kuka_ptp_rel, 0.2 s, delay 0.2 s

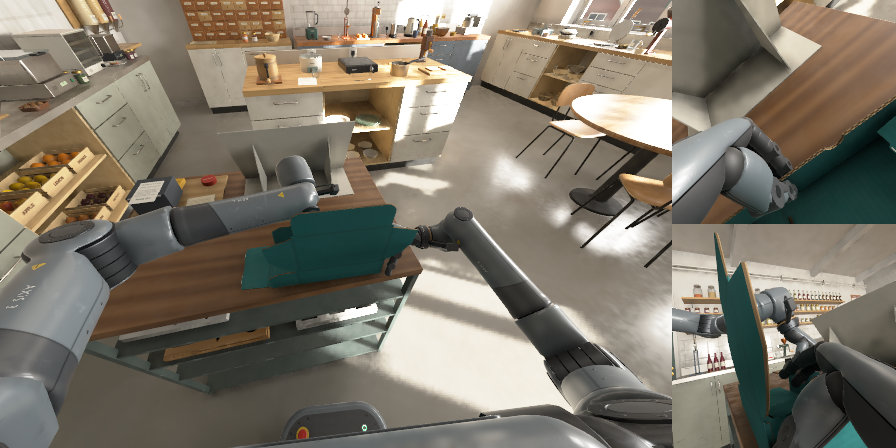R joints 12 42 -11 93 130 -73 -36, 475 -130 932, -39 81 -43, 62 58 53, 96, tips 16 -25 117, 28 93 125, 6 93 124, -17 93 120. L joints 68 40 -72 97 57 -80 76, 597 35 914, -29 -1 -96, -95 -8 29, 0, tips 16 -37 123, 24 -51 124, 6 -52 123, -13 -51 120. Torso joints 659. Base. Camera 127 -7 1415, 69 -6 -72, -9 -100 0

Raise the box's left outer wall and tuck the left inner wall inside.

R: PTP_REL {A1 2.74, A2 0.57, A3 -1.07, A4 -0.67, A5 -2.29, A6 -3.11, A7 -2.78}
L: GRIP(0.2)
